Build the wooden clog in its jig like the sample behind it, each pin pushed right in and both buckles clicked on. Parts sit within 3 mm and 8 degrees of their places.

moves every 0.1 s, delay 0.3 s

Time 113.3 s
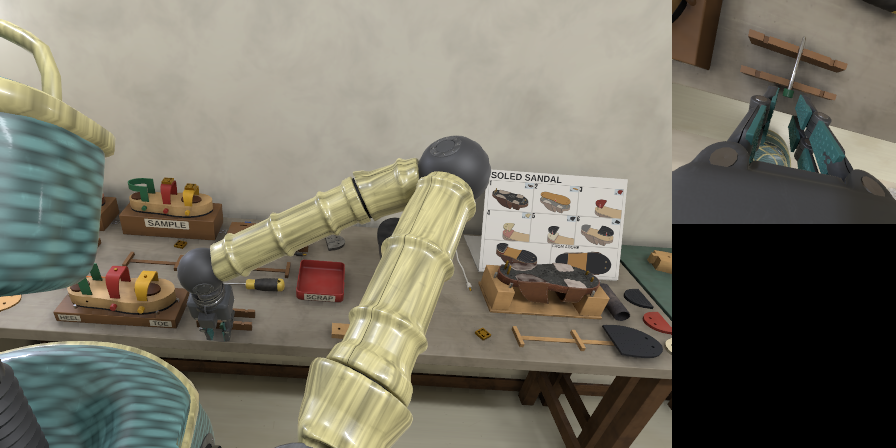C532 R451688424500595531600500500026e556575412

hold
hold
R499500500500500500474
hold
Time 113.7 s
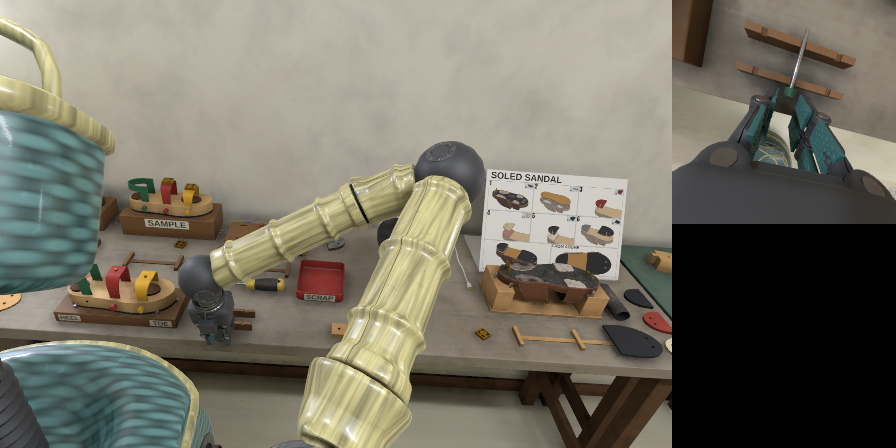C532 R451690424500595531600500500026e556577413

R500500500
hold
hold
hold
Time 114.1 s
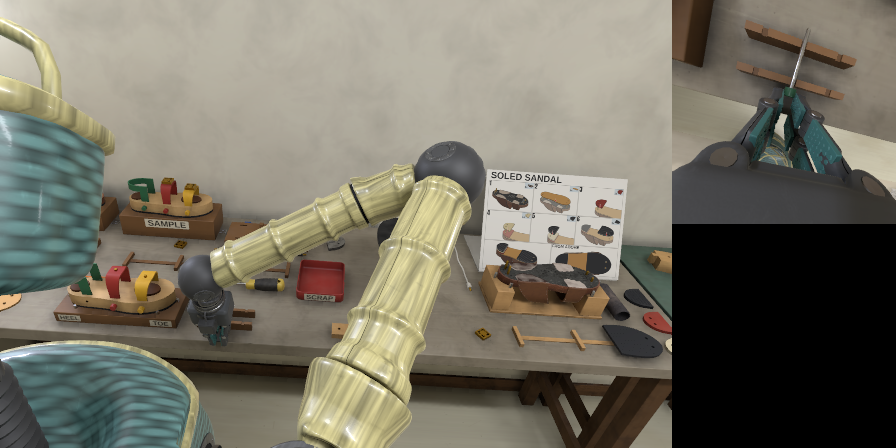C532 R450690424500595531600500500012e556577413

R498491499
R493481496
R482474489
R471472483e475481503
R461479478e463485509
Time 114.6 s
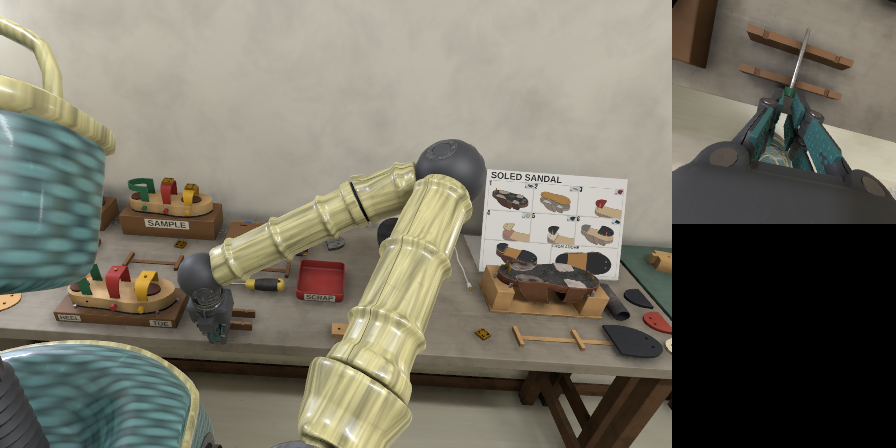C532 R448685423500595531600500500012e555574412

R456489474499499500500e453488513
R454499473e446493515
R454506474e443499516
R453510479e442504515
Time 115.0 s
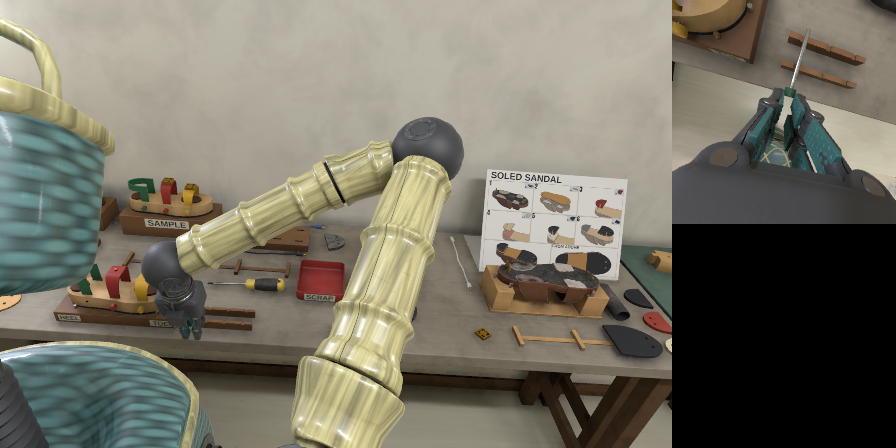C532 R431677412500595531600499500012e539567415

R451511484e442507513
R449508492e445508510
R447502499e448507506
R446500502e449507503
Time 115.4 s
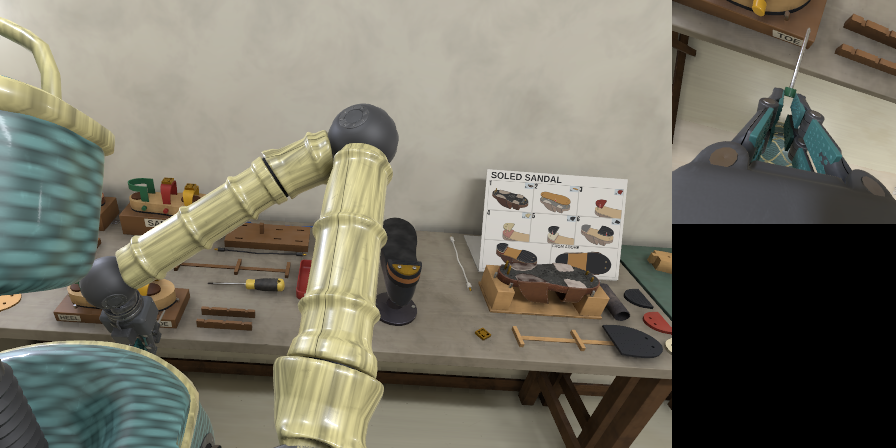C532 R413681403501595530600499500012e512567421

R447500502e452508502
R449499502e455509500
R454500503e460509499
R464500507e471508499
